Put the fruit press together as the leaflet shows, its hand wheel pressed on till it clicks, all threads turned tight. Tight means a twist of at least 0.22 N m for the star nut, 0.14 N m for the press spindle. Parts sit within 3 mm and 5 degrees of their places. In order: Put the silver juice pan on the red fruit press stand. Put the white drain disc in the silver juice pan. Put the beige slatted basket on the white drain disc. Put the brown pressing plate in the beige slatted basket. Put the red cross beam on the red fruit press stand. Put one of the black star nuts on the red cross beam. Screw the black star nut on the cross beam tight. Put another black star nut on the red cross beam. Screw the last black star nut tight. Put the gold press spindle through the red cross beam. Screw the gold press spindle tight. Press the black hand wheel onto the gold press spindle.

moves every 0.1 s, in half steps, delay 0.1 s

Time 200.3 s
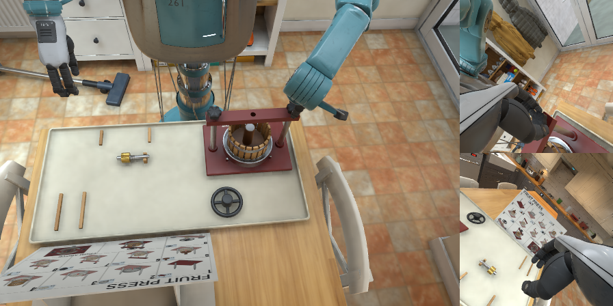C560 R423641377500600500510500400039t515520624i522574626m504573625e356612431 L551661380497600501474500403026t514474624i520434625m504433626e574604417

hold
L499500498500498500500t499487497i500510498m501507498
L497500499500494500500t500498500i500502500m500501500
L497502499500490500500t500501500i500499500m500499500
L499502498500480500500t500501500i500498500m500499500
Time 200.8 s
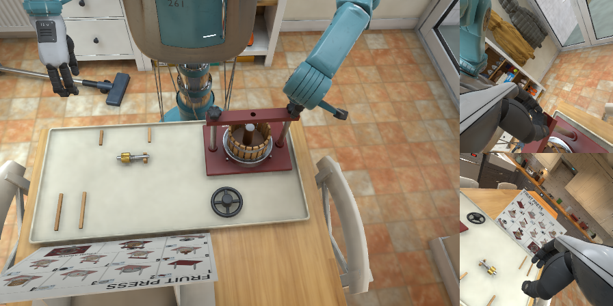C560 R423641377500600500510500400039t515520624i522574626m504573625e356612431 L551661380498600501476500403028t514475625i521434626m504432626e574603417

L497502499500442500500t500502500i500498500m500498500
L498502501500404500500t500502500i499498500m500498500e537510518
L501500502500384500500t501505500i499495499m500495499
Re499500498 L501500502500380500500i500495499m500496499e568500546
L499500503499380503500t501503500i501495499m500498499
